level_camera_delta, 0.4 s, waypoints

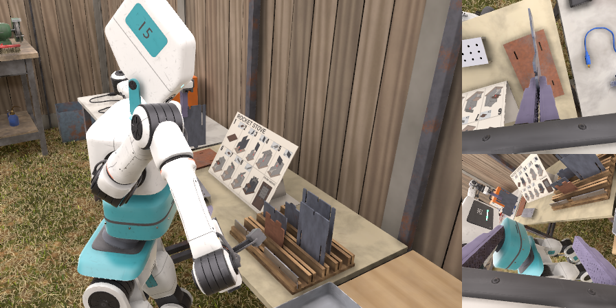R -13 603 810, 1 42 91, 41 83 -38, 128. L -196 723 1891, 0 100 0, -40 1 92, 4. Base. Camera 951, 1 44 90, 100 -2 0

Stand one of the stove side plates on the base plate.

R500501499 L529531544501478501496 B500500500
